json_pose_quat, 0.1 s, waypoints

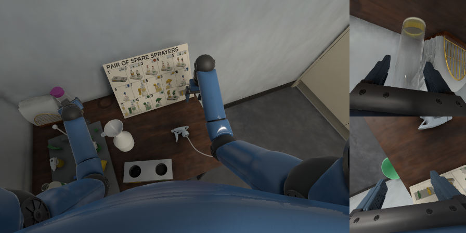R 556 -166 137, 0 0 -100, 0 100 0, 94. L 611 486 96, 66 48 -58, -59 81 0, 72. Base. Camera 95 -6 830, 47 -5 -88, -10 -100 0
{"right": {"position": [0.556, -0.166, 0.137], "rotation": [0.000, 0.000, -1.000, 0.000], "gripper": 0.094}, "left": {"position": [0.611, 0.486, 0.096], "rotation": [0.438, -0.275, 0.844, 0.140], "gripper": 0.072}, "base": [0.000, 0.000, 0.000]}

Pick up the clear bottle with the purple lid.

{"right": {"position": [0.556, -0.166, 0.138]}, "left": {"position": [0.615, 0.489, 0.090], "rotation": [0.439, -0.270, 0.846, 0.140]}, "base": [0.001, 0.000, -0.001]}
